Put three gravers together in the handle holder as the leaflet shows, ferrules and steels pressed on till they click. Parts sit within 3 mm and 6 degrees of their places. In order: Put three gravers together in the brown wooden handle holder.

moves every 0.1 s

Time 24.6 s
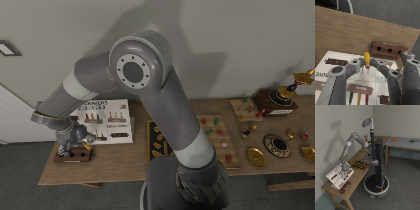C554 R405660303496600498402495481012t500481676i530598675m500516678r470598675e492539301 E494554

R433518488
R441522489501500502500
R457523493
R476521497
R491514500
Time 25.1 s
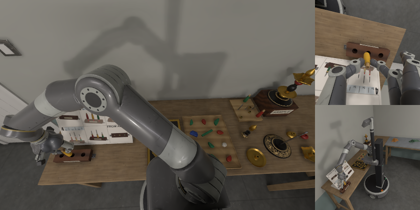C554 R379671297496600499402495481012t500481676i530598675m500516678r470598675e470557300 E494554

R497507502
hold
R500501501
hold
hold
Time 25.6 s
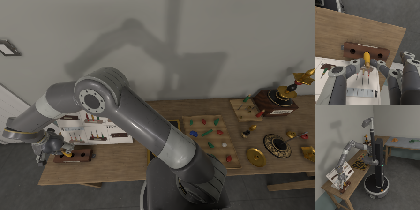C554 R378673297494600499402494481012t500481676i530598675m500516678r470598675e469558301 E494554

hold
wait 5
R499508503
R497517505
R498519504
R499516501
